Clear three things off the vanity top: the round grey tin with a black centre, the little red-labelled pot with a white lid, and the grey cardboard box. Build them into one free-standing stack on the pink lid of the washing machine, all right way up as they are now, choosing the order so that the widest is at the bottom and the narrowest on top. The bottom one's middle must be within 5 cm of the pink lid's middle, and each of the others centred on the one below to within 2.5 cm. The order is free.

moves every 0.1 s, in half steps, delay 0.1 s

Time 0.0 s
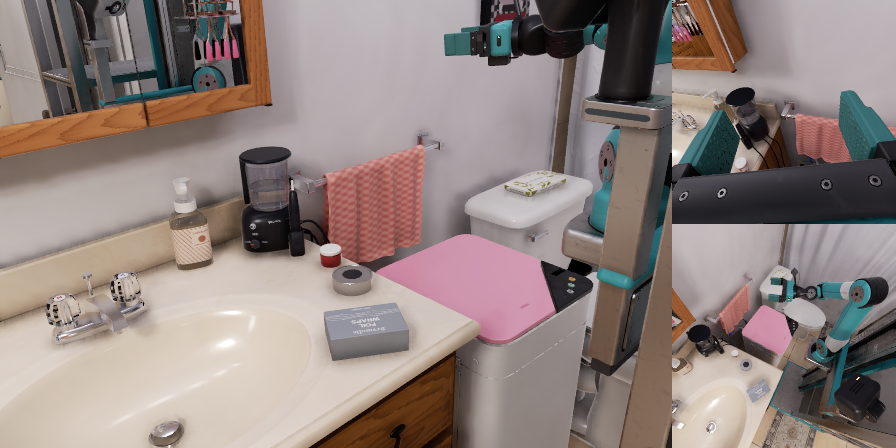C523 R556527534412507548548498588094e613477464

hold
R489508490499498497500
R471522474497496495500
R451538457496494492500
R436550445494490487500
R428556438492486485500
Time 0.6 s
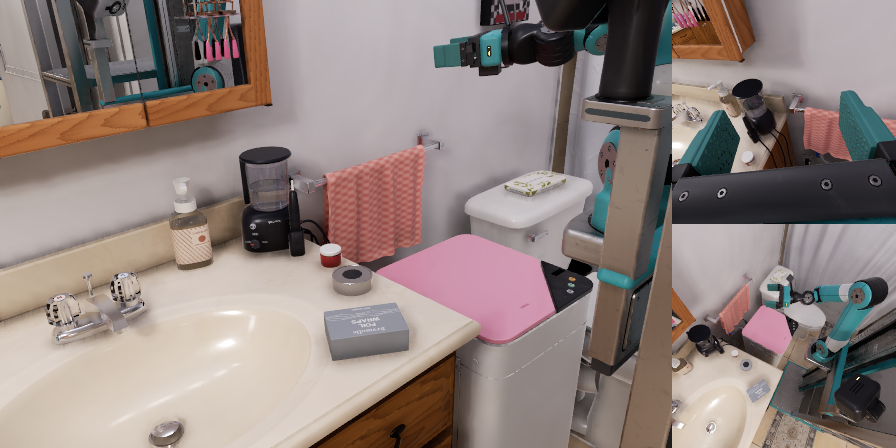C523 R548533528411512544544498590094e612477463

R428556437491486482500
R429558435490484478500
R432558431491482476500
R434562432491482476500
R437562429492480474500
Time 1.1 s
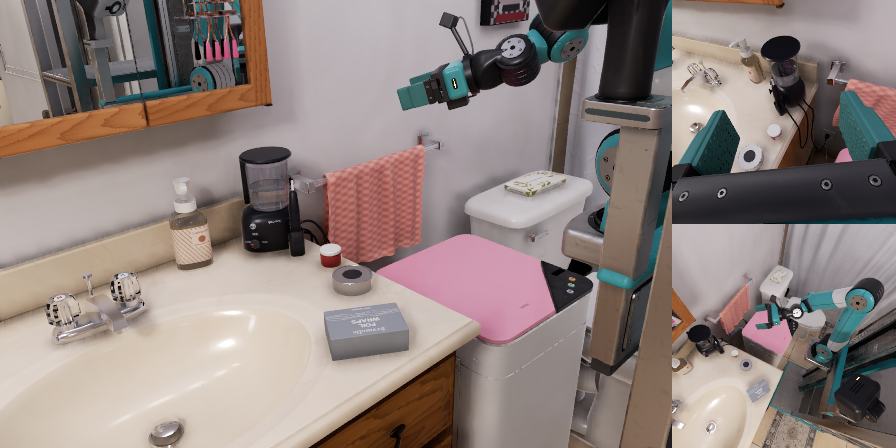C523 R529548510410532529531499595094e607477461

R439562428492480472500
R443562424494480473500
R445564423495480471500
R450564423495480471500
R455566420497480472500
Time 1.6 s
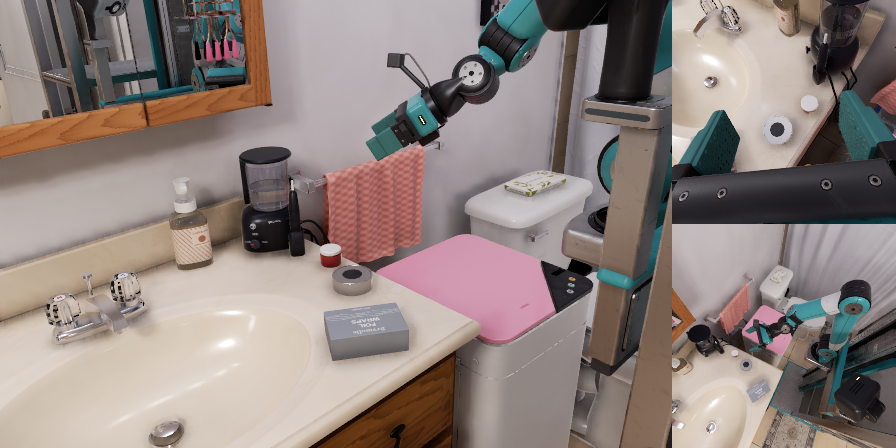C523 R513565491417555511513499599094e597478462

R458568417497478472500
R463566414499478472500
R468568416500480473500
R474568414500482473500
R480570413502484475500
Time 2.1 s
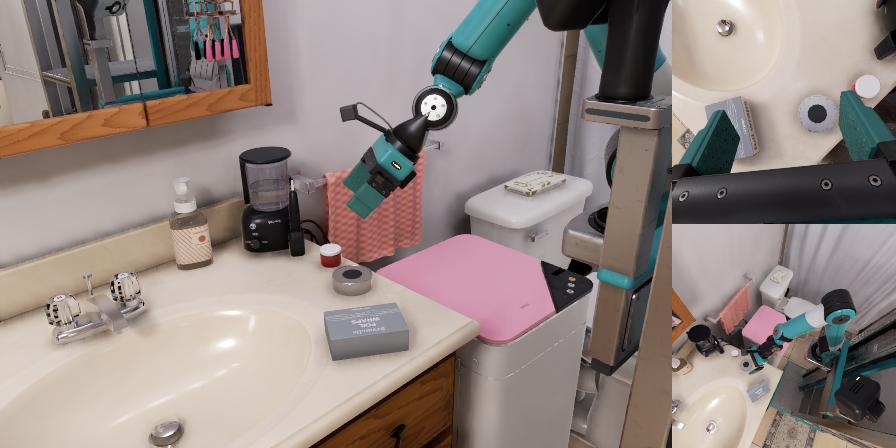C523 R503584468433574496493499600094e581482461

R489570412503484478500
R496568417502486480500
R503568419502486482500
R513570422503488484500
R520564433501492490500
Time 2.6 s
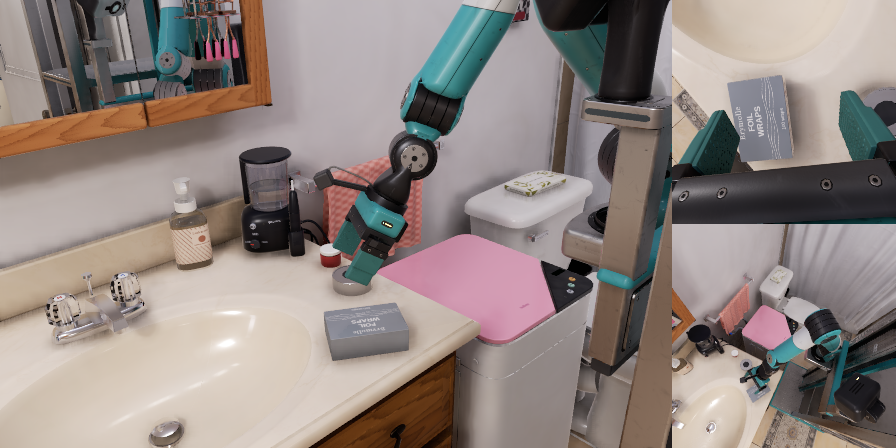C523 R501602446450586490480500598094e564490452

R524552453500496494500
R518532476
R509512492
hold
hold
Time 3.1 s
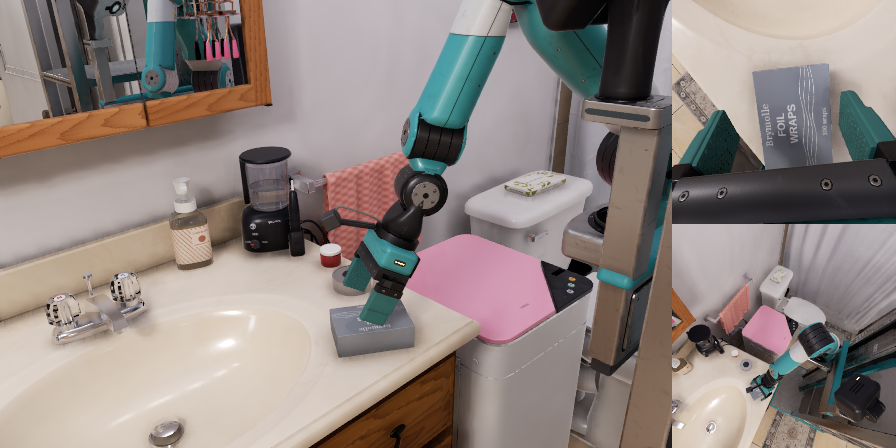C523 R505612437454588489477500597094e557495446

hold
R502500501
R519506513500504500500
R537514527501508498500
R544518531501508498500
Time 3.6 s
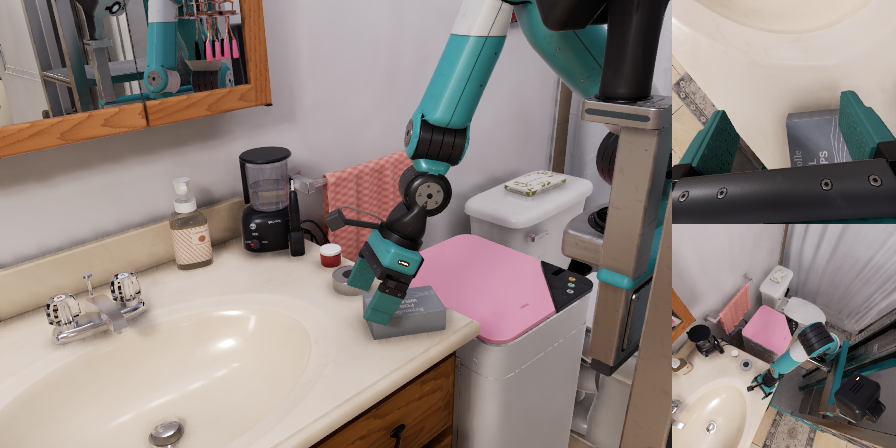C523 R508613439454588490479500598094e557495446

R539518528501506498500
R522510516
R506504506500502500500
hold
hold
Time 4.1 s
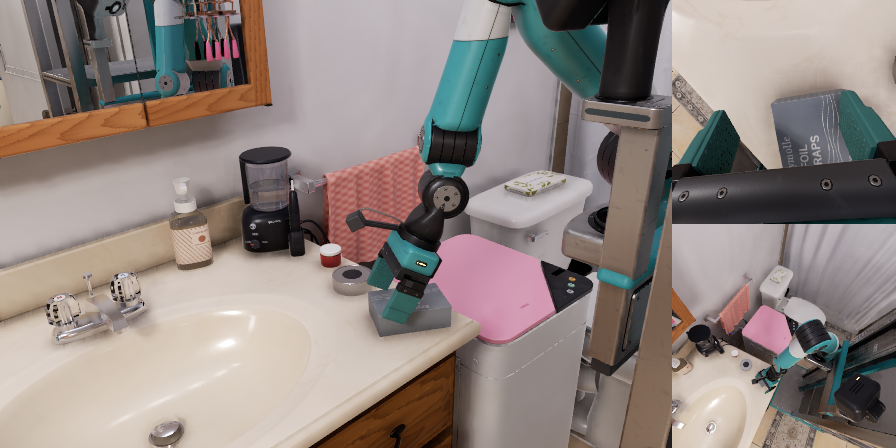C523 R515616444454589492483500599094e556496449

R515488511501500496500
R532478523502500492500
R544476533501500490500
R544484533502500488500
R535500528501500490500
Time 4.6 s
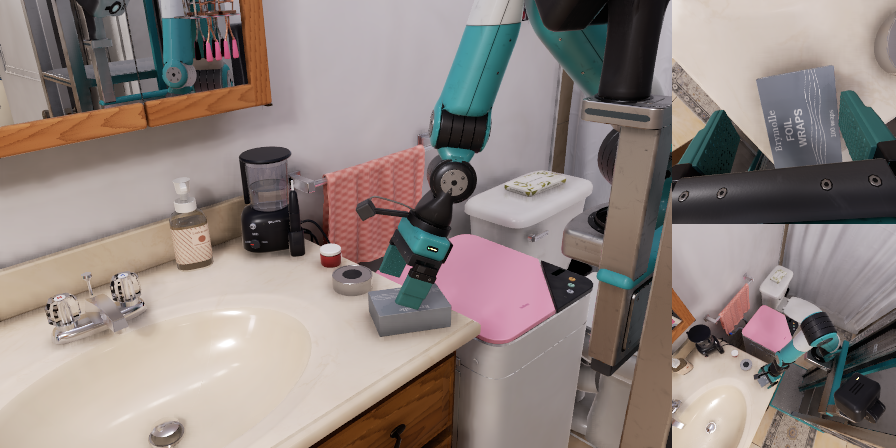C523 R520612448458591493483500599094e561492452

R522514518502498494500
R510514508
R504504501501500498500
hold
R500500500
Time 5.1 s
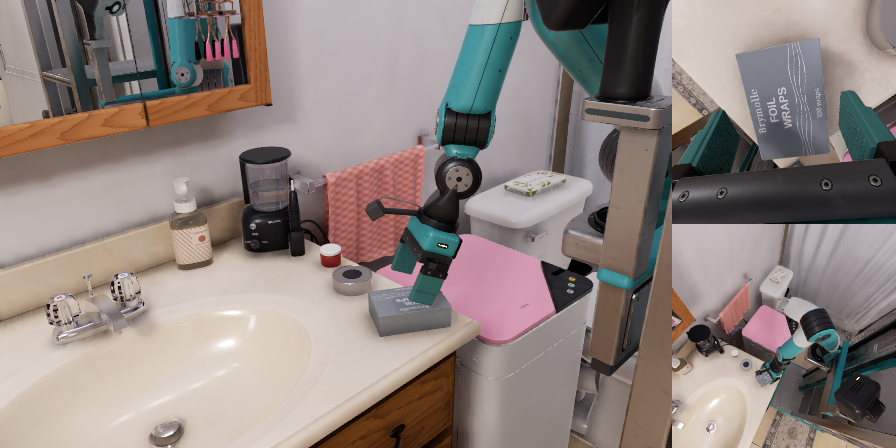C523 R526614452463593494483500598094e562491455

R500504500
R496518501
R492534499
R492544499
R494544498
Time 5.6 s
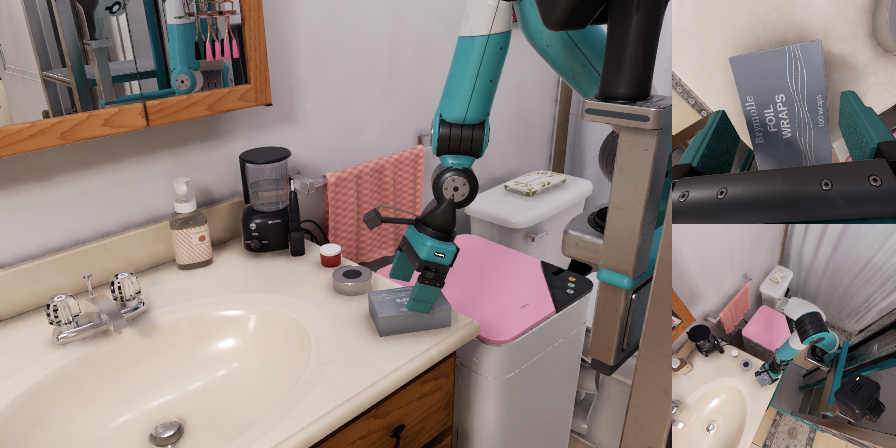C523 R525619452463593494483500598094e558494456

R494538498
R496526499
R497514501
hold
hold
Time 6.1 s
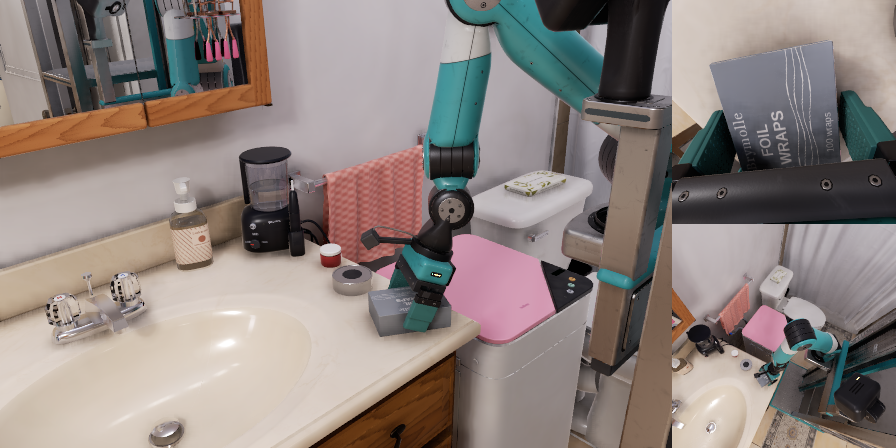C523 R523626452463593494483500598094e550502457

R500498500500500500497
hold
R501500498500500500497
hold
R500500500500500500497
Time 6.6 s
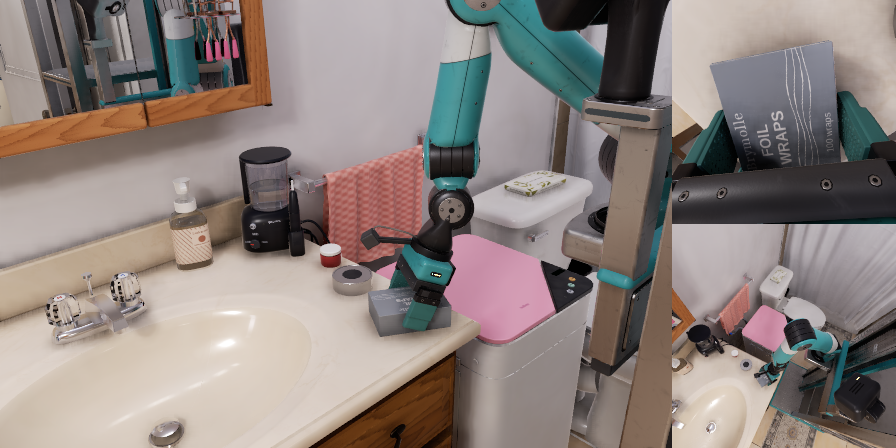C523 R523626452463593494483500598088e550502457

hold
R500500500500500500497
hold
R500500500500500500497
hold
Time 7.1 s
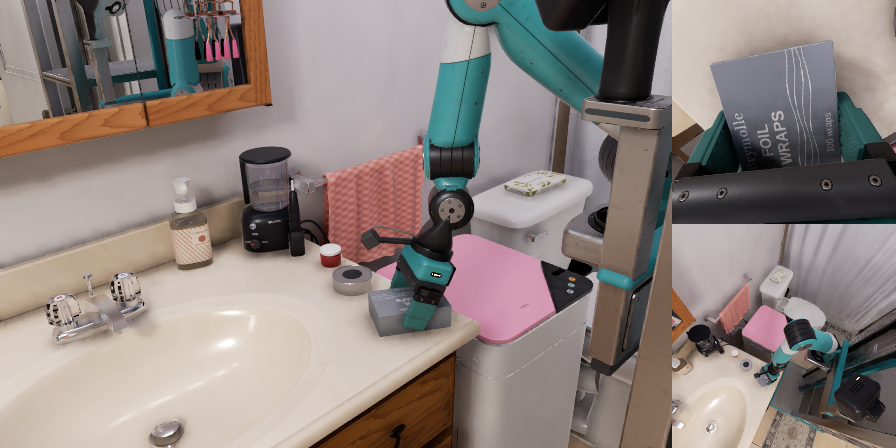C523 R523626452463593494483500598080e550502456

R500500500500500500497
hold
R500500500500500500497
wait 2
R500480500
R499462502
R502452507
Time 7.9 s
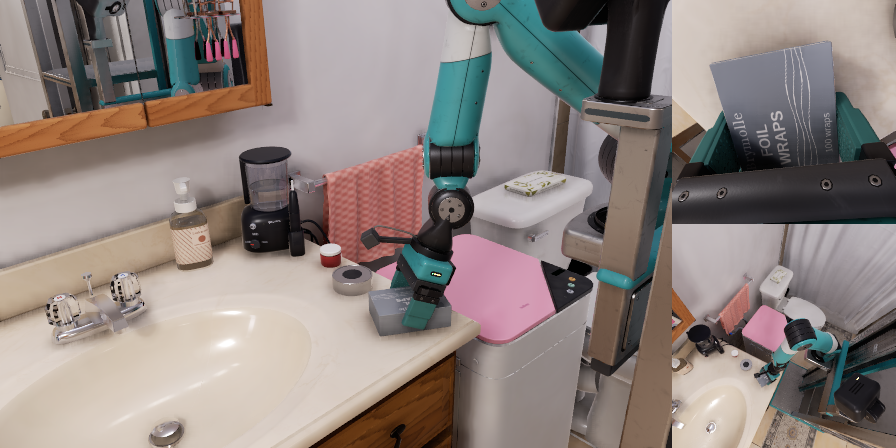C523 R523625452463593494483500598079e551501456

R504454514500502500500
R508460528500504500500
R509474537500506500500
R507488530
hold
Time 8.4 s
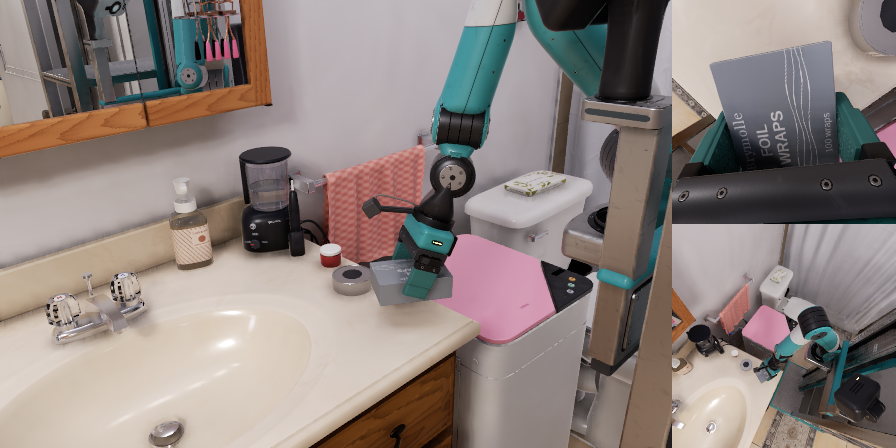C523 R525614458463593495485500599079e562492459

hold
hold
R510496528500506500500
R519492559500512500500
R527494585500518500500
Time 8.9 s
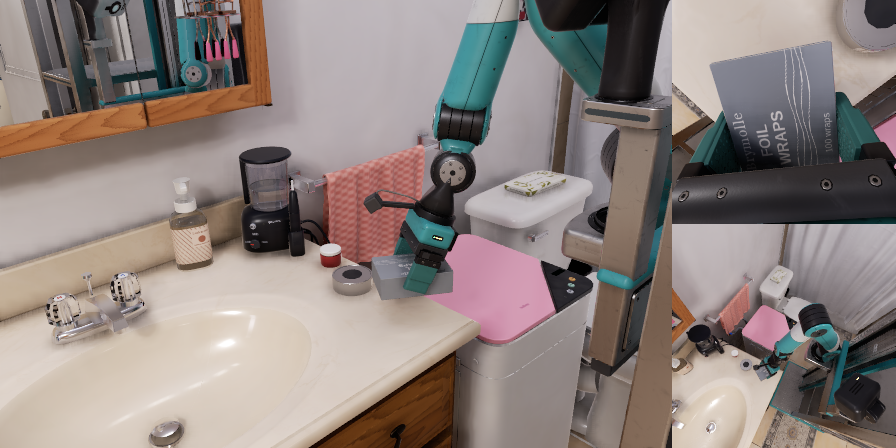C523 R526613461463593495487500599079e563491461

R532500595500522500500
R536506602500526500500
R537510600500528500500
R540514603500530500500
R540518602500532500500
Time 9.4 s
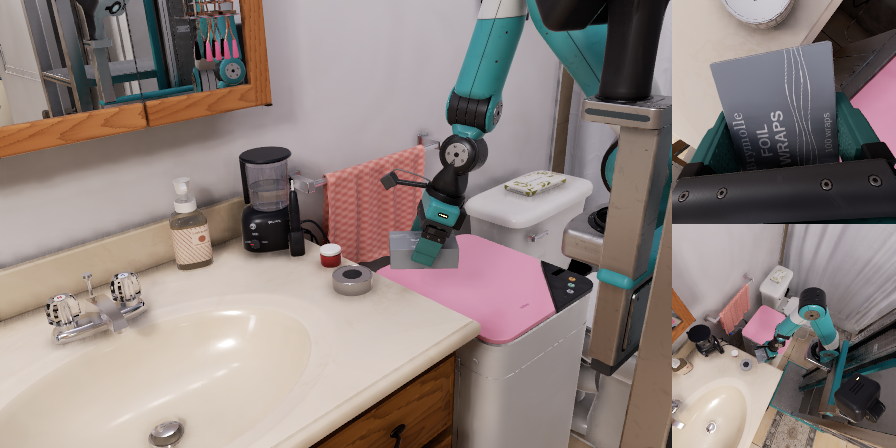C523 R534614486463593503508500600079e570492477

R541522600500532500500
R542524598503532499500
R545528595503532499500
R545532593500532500500
R544536590500532500500
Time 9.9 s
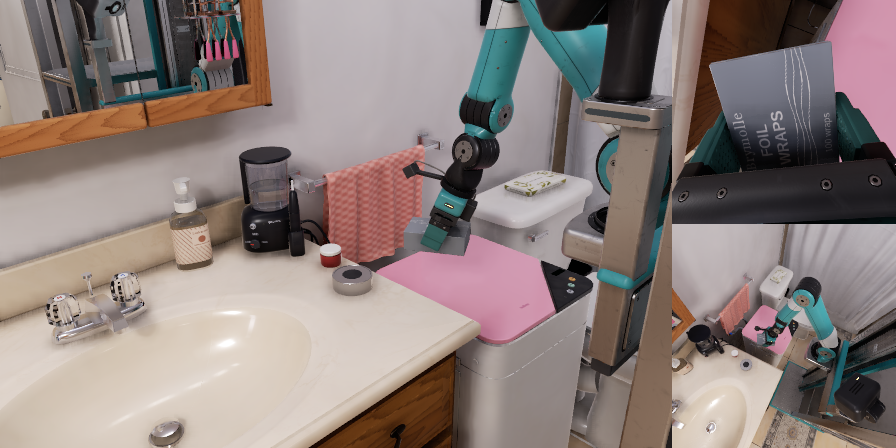C523 R546620512465593514537500593079e576498495

R544540586500532500500
R545546586502530501500
R547550583502528501500
R545556576501526498500
R544566571501524498500
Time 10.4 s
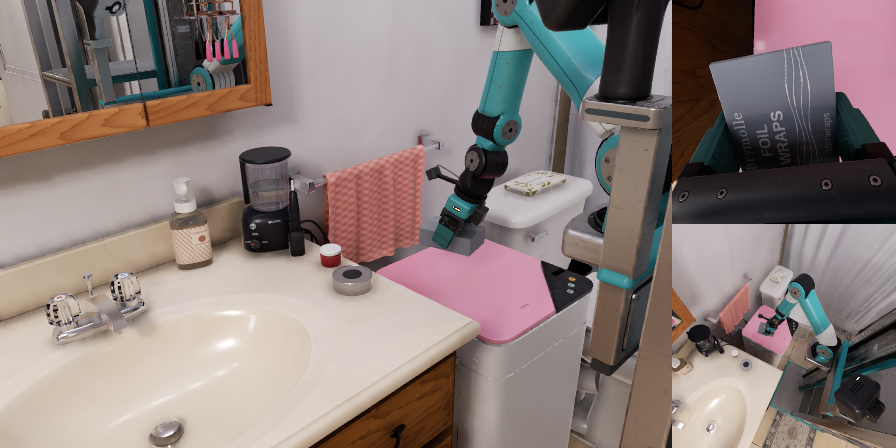C523 R558632536470593523561500579079e583509511

R537572560500520500500
R533578548500516500500
R523574533502510501500
R516570522
R509560511500502500500
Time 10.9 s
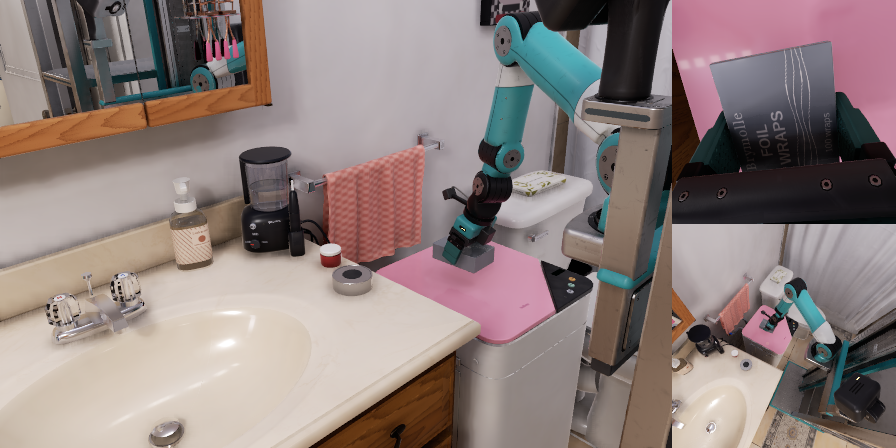C523 R567651551474593528574500568079e587528525

R503550503
R500534500
R500524500
R501512498
hold
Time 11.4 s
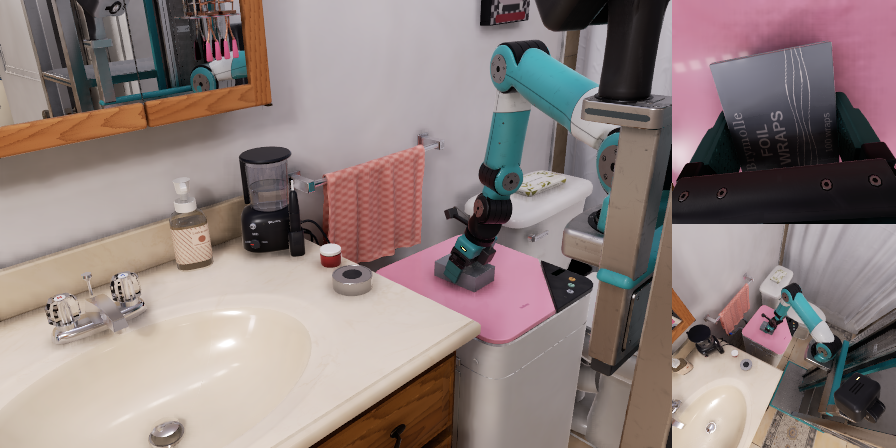C523 R569664552475593528574500567079e587540530

hold
R500502500500500500515
hold
hold
hold
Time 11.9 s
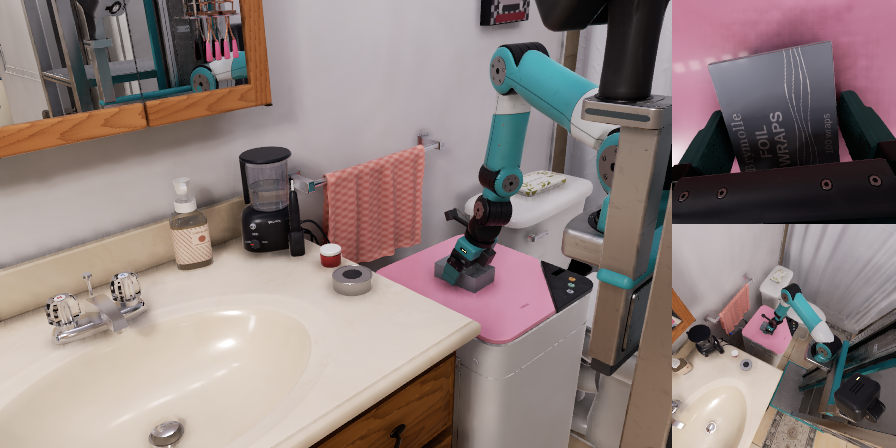C523 R569664552475593528574500567094e587541530

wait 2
R504472495
R506442489500498500500
R502420482500494500500
R490414472500490500500
R471412455502482501500
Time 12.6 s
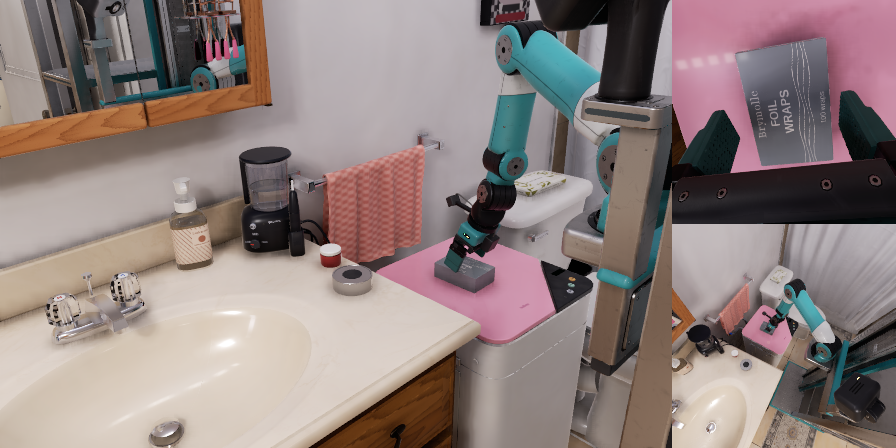C523 R569651549474593527572500569094e589530527

R453424443501476503500
R441434435501472503500
R434440430501470503500
R429446426503466503500
R427448426503464505500
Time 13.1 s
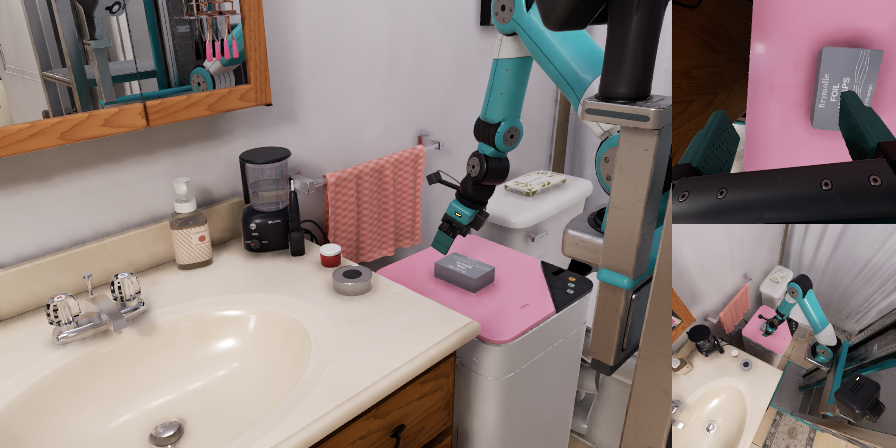C523 R555632533466592522554500584094e583511513

R426454425501464504500
R426456425501464504500
R424460425501462504500
R422462422501462504500
R422466424501464504500
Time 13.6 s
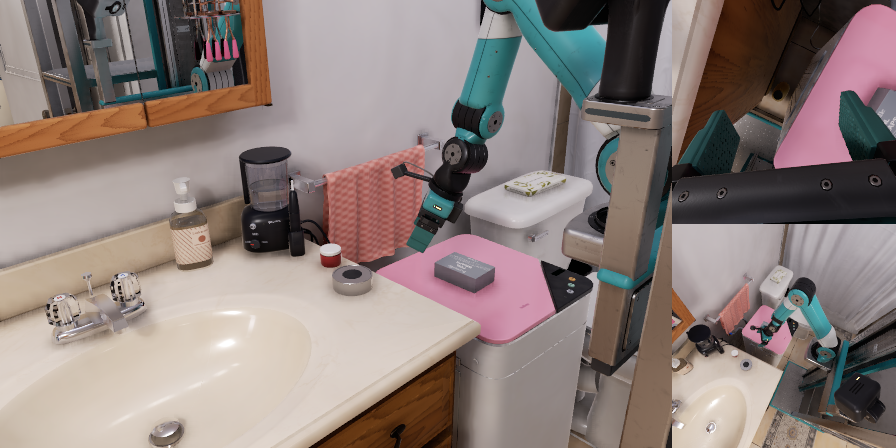C523 R535620513457590510523500597094e574501498

R420466423500466506500
R420472423498468506500
R422476424499470504500
R424484425499474502500
R426494430499480502500
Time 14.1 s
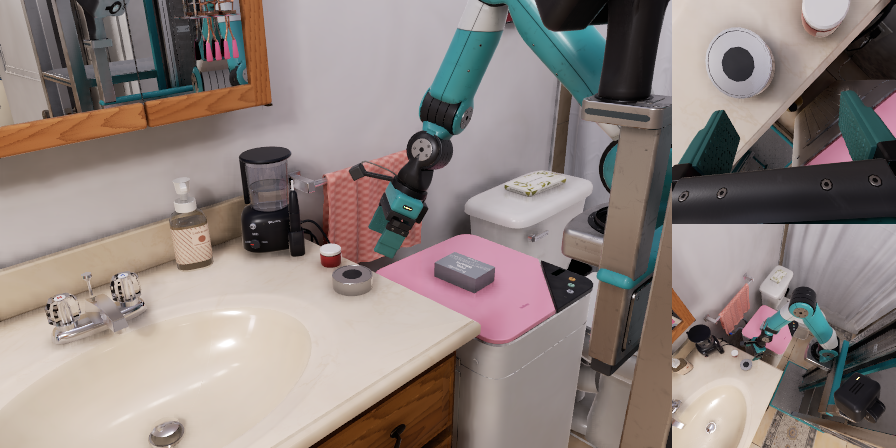C523 R516613495453588498495500600094e566497483

R442510445499488502500
R462522462499494502500
R483518482
R495506496
hold
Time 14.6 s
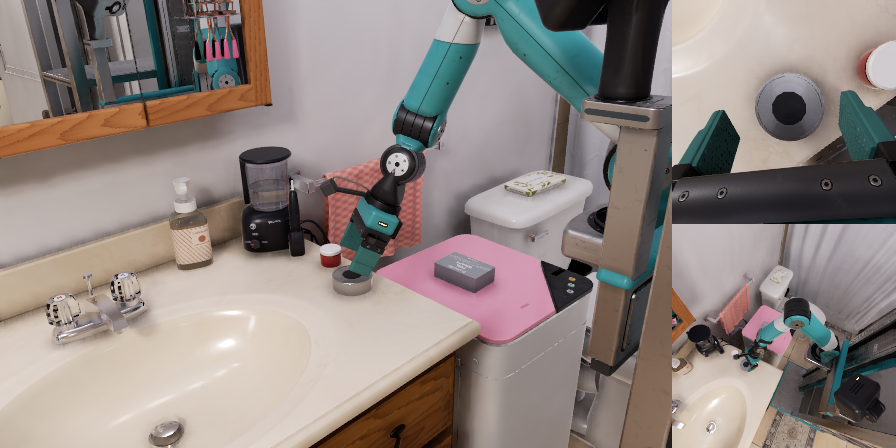C523 R503615482452588493485500599094e557501476

hold
R495516503
R489532503
R485540501
R486538498
R488532498
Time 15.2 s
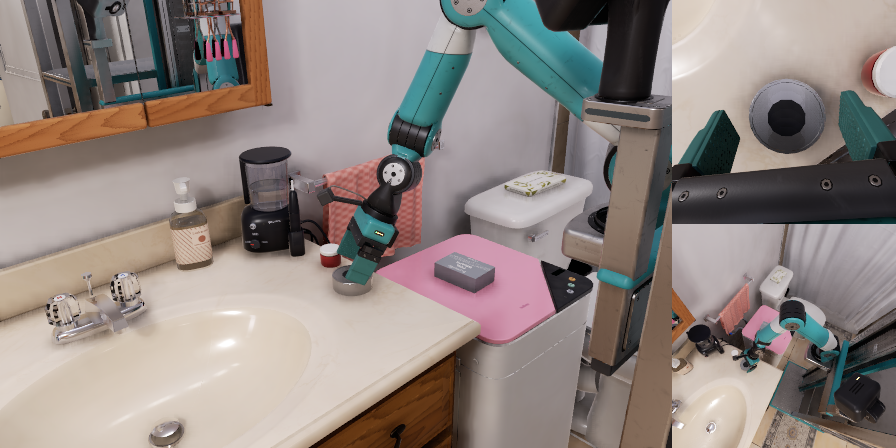C523 R501621482452588493485500599094e553505478

R492522498
R496512499
hold
hold
R500500500500500500475
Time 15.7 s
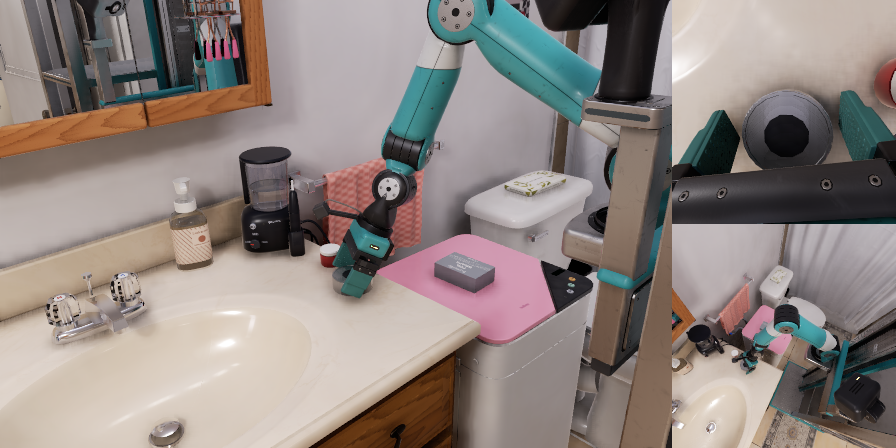C523 R499626482452588493485500599094e549510479

hold
hold
hold
hold
R500498500500500500493
R500498500500500500504
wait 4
R500482500
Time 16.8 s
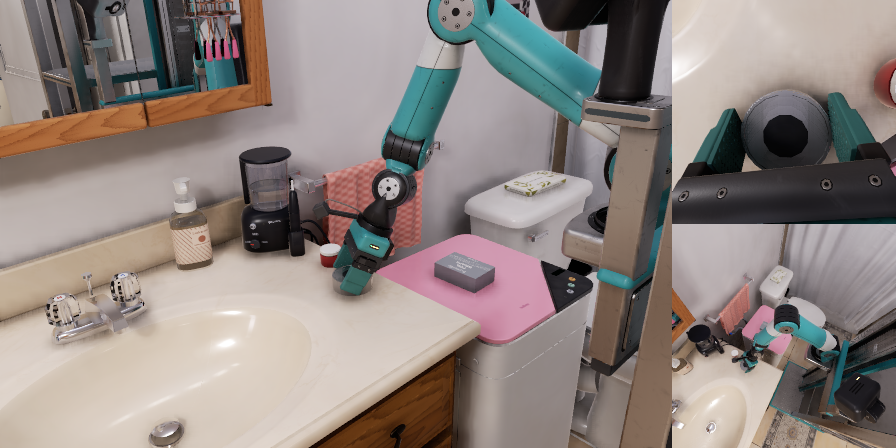C523 R499626482452588493485500599075e549510479

R499462502
R505452504
R511454510
R520464521500504500500
R526478530500506500500
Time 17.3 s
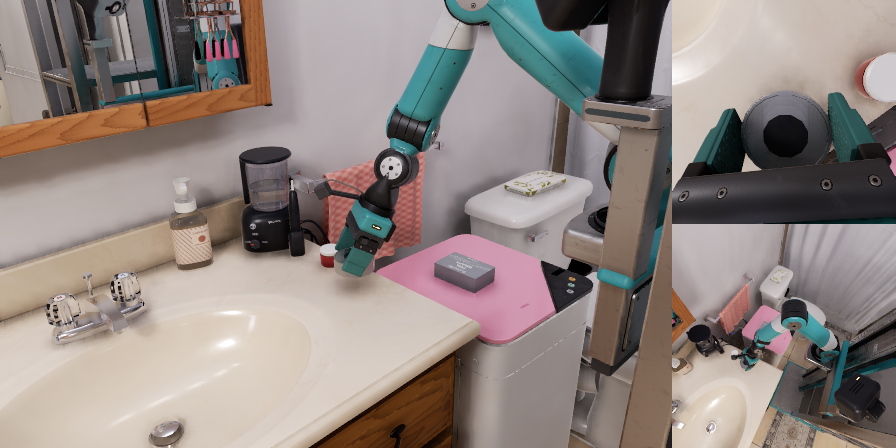C523 R500617483452588493485500599075e555503477

R520490521500504500500
hold
hold
hold
R520500521500506500500
R544502546500514500500
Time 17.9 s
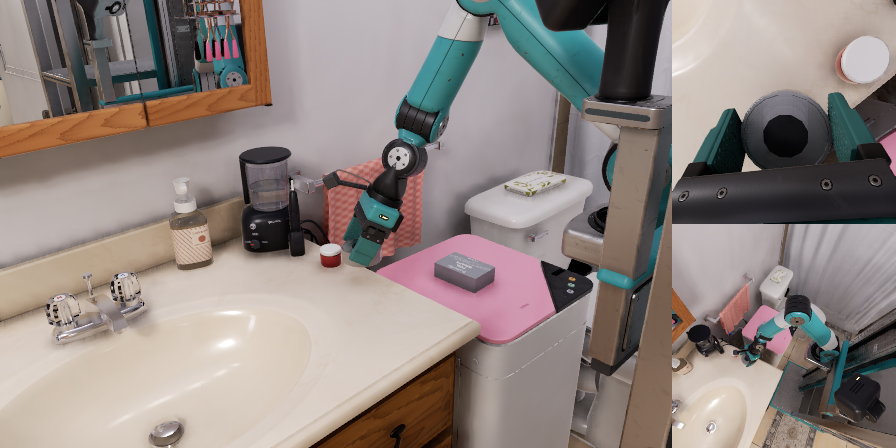C523 R504614487452588494488500599075e559500479

R562506567499520502500
R568512575500526500500
R575518579500530500500
R576522577500532500500
R575524579500534500500
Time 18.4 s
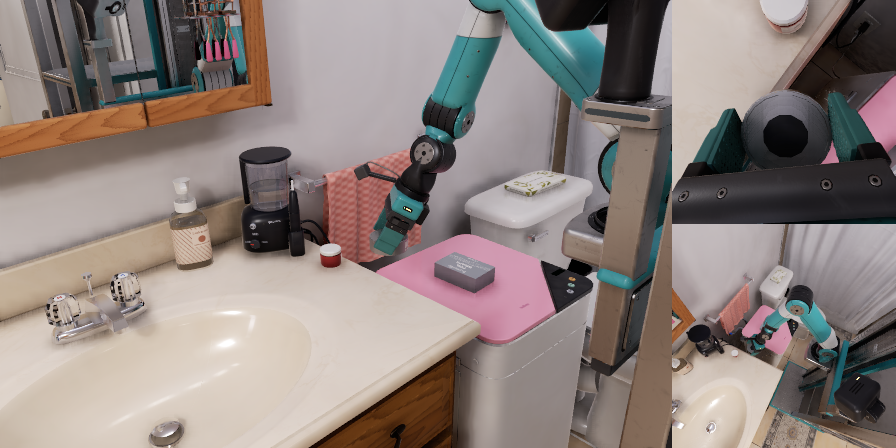C523 R520617504451587503507500600075e567500489

R573528579501534498500
R572532576501534498500
R573534574500534500500
R574536577500534500500
R571538574500532500500
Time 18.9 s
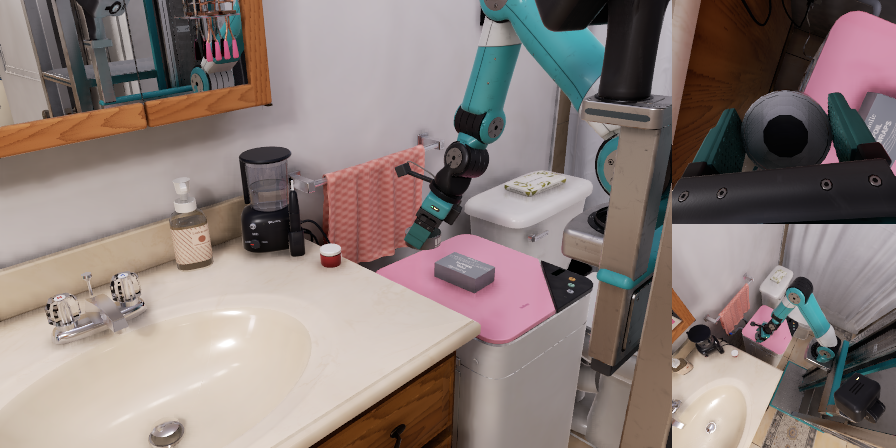C523 R539625525455587518538501593075e576506504

R571542574501530498500
R569546571501528498500
R564550567500526500500
R560554562502522501500
R551556550502514501500
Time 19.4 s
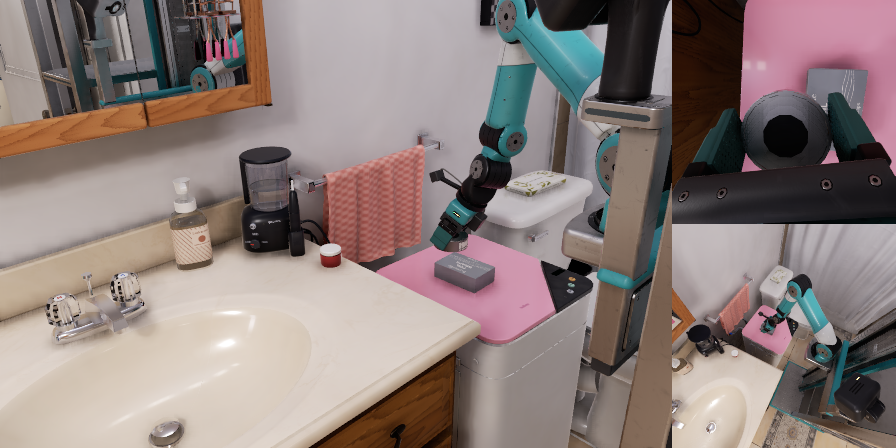C523 R558637544462588529561501579075e587517519

R538554538500506500500
R524552525
R511546512501502498500
R503536503
R500524500
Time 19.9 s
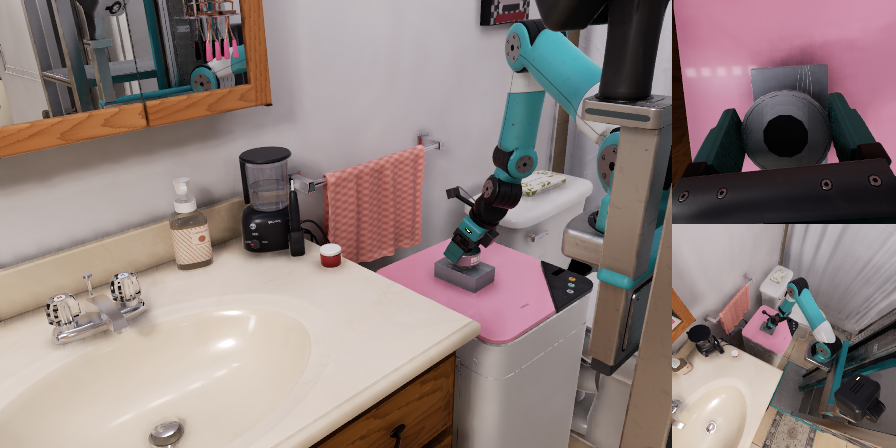C523 R567651553464587532567500574075e593531528

R500510500
hold
hold
R501502498500500500519
hold
hold
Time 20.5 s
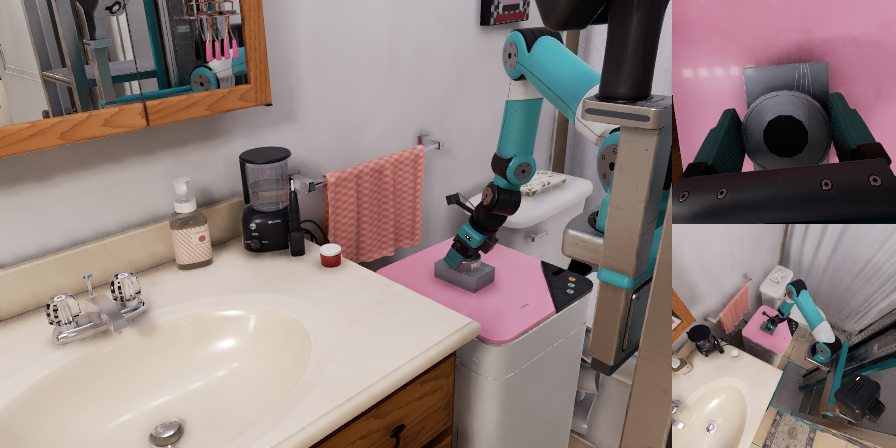C523 R567654553464588533567500574081e593534529

R498500499
hold
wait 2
R503474497
R504448493500498500500
R495434484499494502500
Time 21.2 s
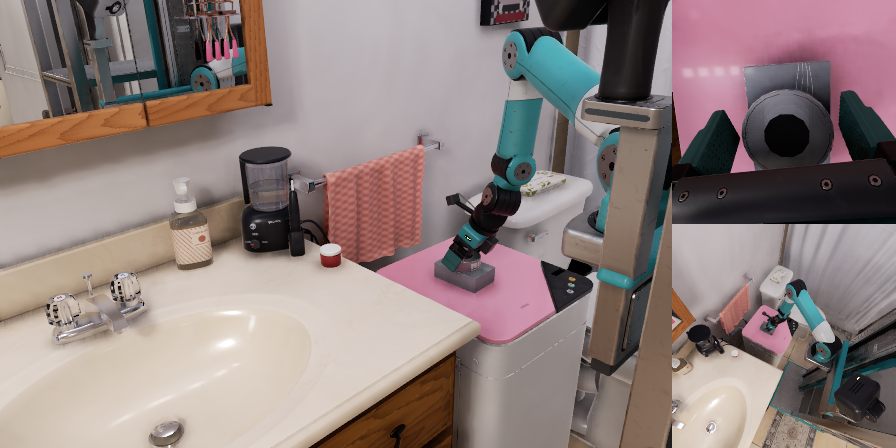C523 R567653553464588532567500574094e593532528

R478434476499488502500
R453432464500478500500
R433436455500472500500
R425444452500470500500
R423450454502466501500
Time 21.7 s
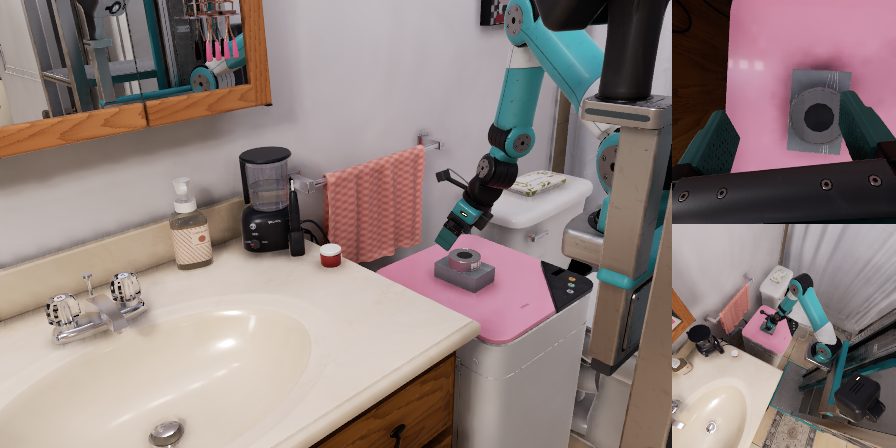C523 R559635545459587527556500583094e589516519

R423456454501464503500
R421458453499464502478
R424460454499464502500
R424464454499464502500
R424466454499464502500
